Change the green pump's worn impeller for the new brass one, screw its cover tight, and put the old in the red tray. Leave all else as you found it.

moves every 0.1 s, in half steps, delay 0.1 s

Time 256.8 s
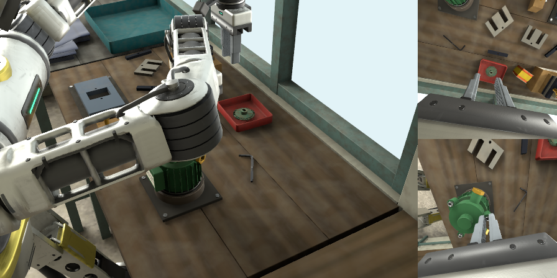C537 R490633431500600500589500546009e490574359 L511618483500600500457500590033e443563508

R500500500499618498500
R500500500500620500500
R500500500500618500500e494478502
R500500500500618500500
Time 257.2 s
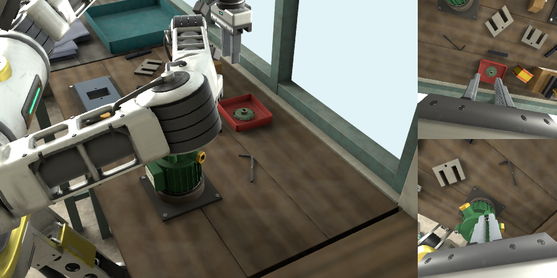C537 R490633431500600500591500460009e490572359 L511618483500600500457500590033e443563508

R500500500500618500500
R500500500500618500500
R502500499500618500500
R502500499498618501500
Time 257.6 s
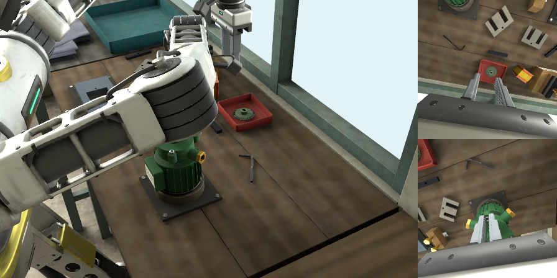C537 R489633431500600501527501404009e488567359 L511617483500600500457500590033e443563508

R502500499498618501500
R502500499499618498500
R502500499499618498500
R502500499500618500500
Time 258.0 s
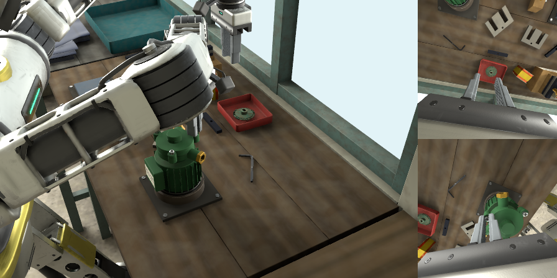C537 R489633431500600500443500418009e487563360 L511617483500600500457500590033e443563508

R502500499498618501500
R502500499498610501500
R502500499500570500500e488478507
hold
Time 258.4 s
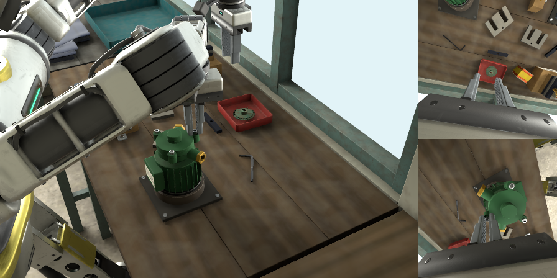C537 R490633431500600500401500485009e484559361 L511618483500600500457500590033e443563508

R502500499499504498500
hold
hold
R502500499500450500510
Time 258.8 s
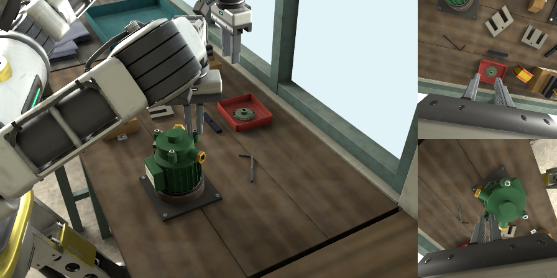C537 R490633431500600500400500490009e483557362 L511618483500600500457500590033e443563508

R502500499500400500506
R499500498500382500500
R498500501500382500500
R498500501500382500500
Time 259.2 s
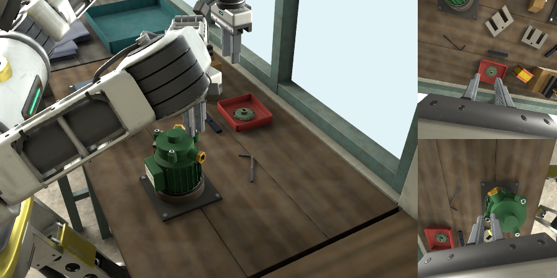C537 R490633431500600500430500429015e485561361 L511617483500600500457500590033e443563508

R500500500500382500500
R500500500500382500500
R500500500500382500500
R500500500500382500500
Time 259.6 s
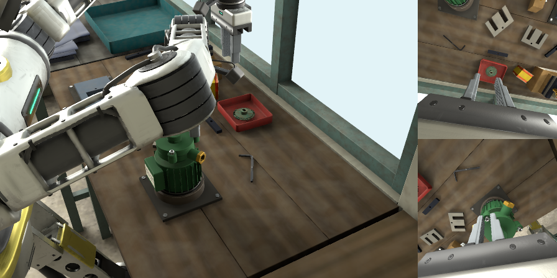C537 R490633431500600500510500401015e488566360 L511617483500600500457500590033e443563508

R500500500502382499500
R500500500502382499500
R500500500500382500500
R500500500500382500500
